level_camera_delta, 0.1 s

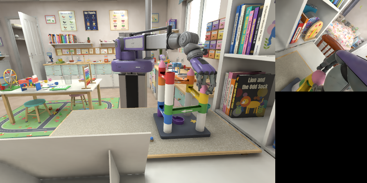R 278 179 568, 0 100 0, 33 0 -94, 33, tips 15 23 122, 24 71 123, 6 71 123, -8 28 65, -17 31 57. Base. Camera 415, -1 30 95, 100 2 0

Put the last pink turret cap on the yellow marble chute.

R500500500500500500505t500496500i500503500m500504500r500500501l501500501 B500500500
